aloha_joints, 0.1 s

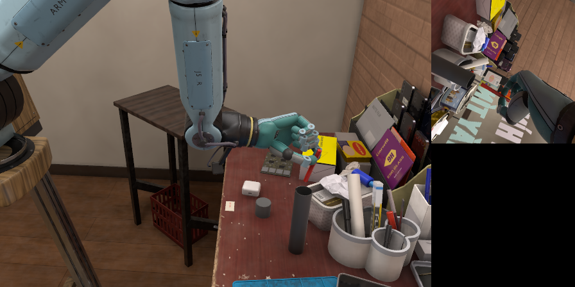R joints 3 45 23 134 9 -77 -98, 804 54 245, 84 -49 -24, 50 87 0, 0, tips 18 36 107, 19 55 107, 7 45 64, -10 42 57, -22 41 52. Torso joints 683. Camera 654 -585 624, -7 87 -48, 100 8 0
[0.057, 0.782, 0.408, 2.334, 0.157, -1.347, -1.717, 0.00, 0.018, 0.036, 0.107, 0.019, 0.055, 0.107, 0.007, 0.045, 0.064, -0.010, 0.042, 0.057, -0.022, 0.041, 0.052, 0.683]

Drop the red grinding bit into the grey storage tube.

[0.053, 0.808, 0.400, 2.339, 0.147, -1.377, -1.714, 0.00, 0.018, 0.039, 0.106, 0.020, 0.052, 0.106, 0.007, 0.045, 0.064, -0.011, 0.041, 0.057, -0.021, 0.041, 0.052, 0.683]
